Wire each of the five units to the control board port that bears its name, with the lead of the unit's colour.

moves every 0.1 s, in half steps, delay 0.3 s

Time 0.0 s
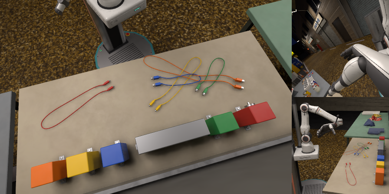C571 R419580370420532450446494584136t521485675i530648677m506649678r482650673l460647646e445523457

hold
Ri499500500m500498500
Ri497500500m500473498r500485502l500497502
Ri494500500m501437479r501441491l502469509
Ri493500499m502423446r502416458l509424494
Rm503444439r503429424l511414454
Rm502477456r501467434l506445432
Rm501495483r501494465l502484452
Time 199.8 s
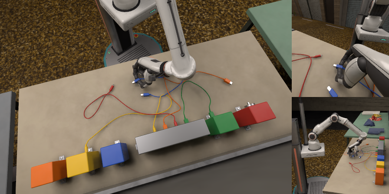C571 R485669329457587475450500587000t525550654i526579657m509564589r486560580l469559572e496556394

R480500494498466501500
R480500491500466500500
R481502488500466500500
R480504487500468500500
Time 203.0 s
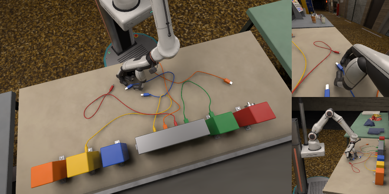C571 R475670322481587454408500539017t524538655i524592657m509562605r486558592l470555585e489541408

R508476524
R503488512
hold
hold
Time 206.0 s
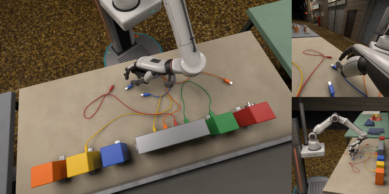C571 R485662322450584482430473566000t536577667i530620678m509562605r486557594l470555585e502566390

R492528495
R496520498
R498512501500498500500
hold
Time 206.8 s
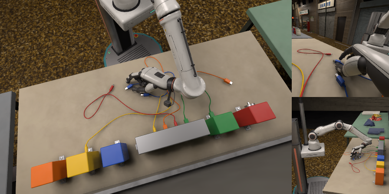C571 R484672319443581491440466572000t537575669i530624678m509562605r486557594l470555585e503580383

Rt507499500i501485501
Rt507504498i503492503
Rt503508496i503492502
Rt496505498i501492502
Rt494501499
Rt493498501i499492501
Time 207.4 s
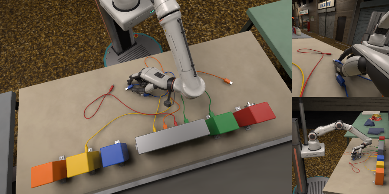C571 R484672319443581491440466572000t544576668i532613680m509562605r486557594l470555585e503580383

Rt491498501i499492501
Rt493498501i499492501
Rt498499500i499488499
Rt500501499i499488499
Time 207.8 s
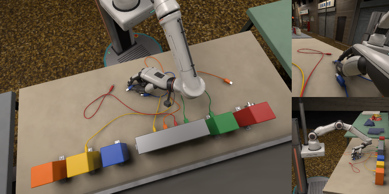C571 R484672319443581491440466572000t539578666i532607682m509562605r486557594l470555585e503580383

Rt500504499
Rt500507499
R498496501
R498476501
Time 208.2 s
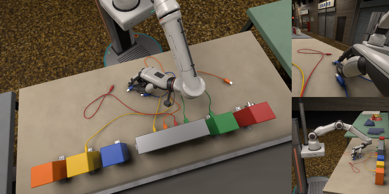C571 R484671319443581491440466572000t534575668i532603683m509562605r486557594l470555585e503580383

R498454501500498496500t504504496
R498442504496492486500t505506494
R497442507491486475500t502507493
R498448504491482470500t501509493
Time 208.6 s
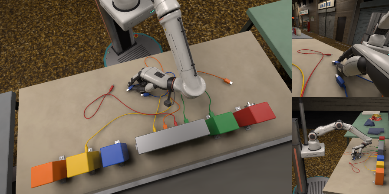C571 R484668319443582490439466572000t534576670i532604683m509562605r486557594l470555585e502576385

R500454500490482469500t500511494
R501464494490482469500t500512495
R501470490493482469500
R499476487493482469500
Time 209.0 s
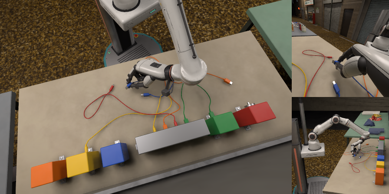C571 R484658319458589481428480567000t537576666i532603683m509562605r486557594l470555585e498559393

R499482487490482469500
R499486487490482469500
R499488487491482470500
R496490486490482469500
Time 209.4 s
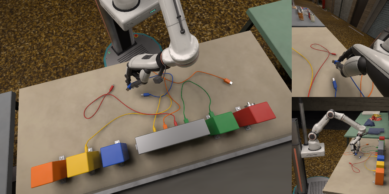C571 R486652316483594470418503556000t537578667i532605683m509562605r486557594l470555585e490545403

R494492487490482469500
R494492487490482469500
R496496486492480468500
R496498486493480469500
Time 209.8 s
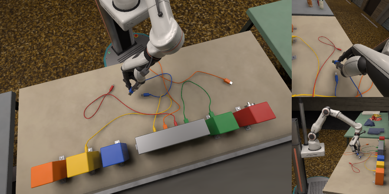C571 R488650311513591461414530542000t537578667i532605683m509562605r486557594l470555585e480535414

R494500487491482470500
R493500485490482469500
R495502484490480469500
R494502483490480469500
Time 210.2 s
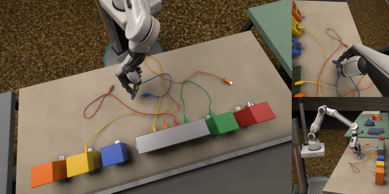C571 R489649307540582459419552527000t537578667i532605683m509562605r486557594l470555585e473532419

R493504481490482469500
R495504480490482469500
R496506479490480469500
R496508474490480469500
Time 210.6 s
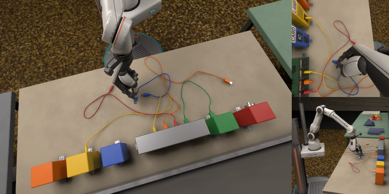C571 R489649303563567461431571511000t537578667i532605683m509562605r486557594l470555585e467532418

R498508471490482469500
R500508469492484472500
R502508468492488476500
R505508466494492487500
